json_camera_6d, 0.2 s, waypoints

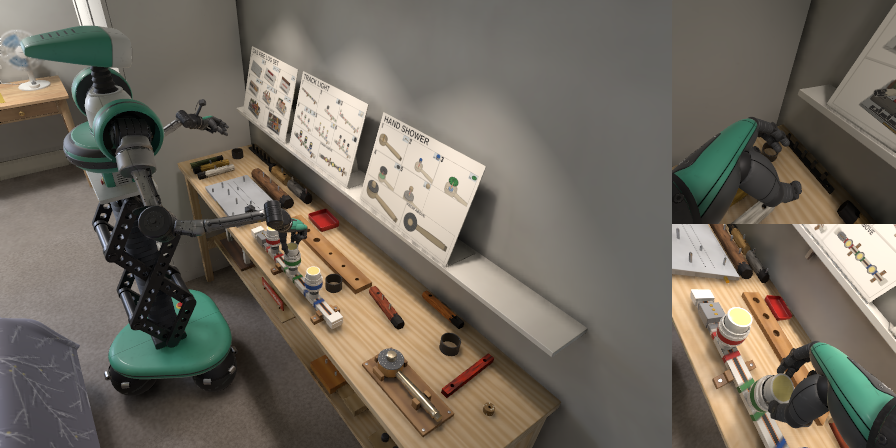R -152 73 1529, -1 82 57, 44 -51 74, 40, tips 15 19 124, 24 73 125, 7 75 125, -10 40 66, -21 39 59. L -524 -442 2148, 75 43 51, 21 57 -79, 52, tips 15 -13 124, 24 -81 125, 6 -80 125, -10 -41 66, -21 -39 60. Base. Camera 1096, 1 -82 -58
{"right": {"position": [-0.152, 0.073, 1.529], "rotation": [-0.896, -0.260, 0.361, 0.445, -0.510, 0.736], "gripper": 0.040, "thumb": [0.015, 0.019, 0.124], "index": [0.024, 0.073, 0.125], "middle": [0.007, 0.075, 0.125], "ring": [-0.010, 0.040, 0.066], "little": [-0.021, 0.039, 0.059]}, "left": {"position": [-0.524, -0.442, 2.148], "rotation": [0.631, -0.700, -0.334, 0.211, 0.570, -0.794], "gripper": 0.052, "thumb": [0.015, -0.013, 0.124], "index": [0.024, -0.081, 0.125], "middle": [0.006, -0.080, 0.125], "ring": [-0.010, -0.041, 0.066], "little": [-0.021, -0.039, 0.060]}, "base": [0.000, 0.000, 0.000]}

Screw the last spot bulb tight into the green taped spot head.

{"right": {"position": [-0.152, 0.072, 1.529], "rotation": [-0.684, -0.418, 0.598, 0.729, -0.385, 0.566], "gripper": 0.023, "thumb": [0.016, 0.036, 0.121], "index": [0.023, 0.065, 0.124], "middle": [0.006, 0.067, 0.123], "ring": [-0.010, 0.040, 0.064], "little": [-0.021, 0.039, 0.058]}, "left": {"position": [-0.525, -0.442, 2.148], "rotation": [0.631, -0.700, -0.334, 0.211, 0.569, -0.794], "gripper": 0.052, "thumb": [0.015, -0.013, 0.124], "index": [0.024, -0.081, 0.125], "middle": [0.005, -0.080, 0.125], "ring": [-0.010, -0.041, 0.065], "little": [-0.021, -0.039, 0.060]}, "base": [0.000, 0.000, 0.000]}
